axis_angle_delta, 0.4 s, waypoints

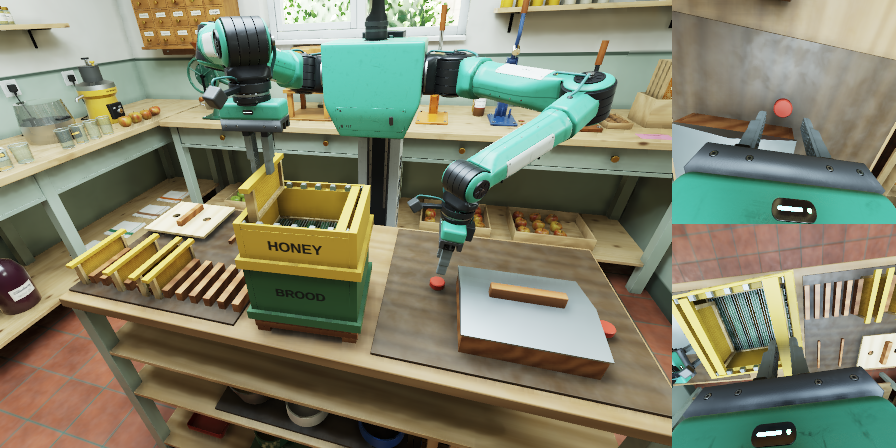R 739 -89 352, 0 0 -100, 7 -100 0, 17. L 610 267 92, 0 -10 -99, -100 0 0, 52. Camera 1273 218 587, -81 -25 -52, -28 96 -4

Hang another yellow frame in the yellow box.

right position: 0.0 0.0 -5.1; rotation: 0.75 0.65 0.13 0.2; gripper: 0.0
left position: 0.0 0.0 0.0
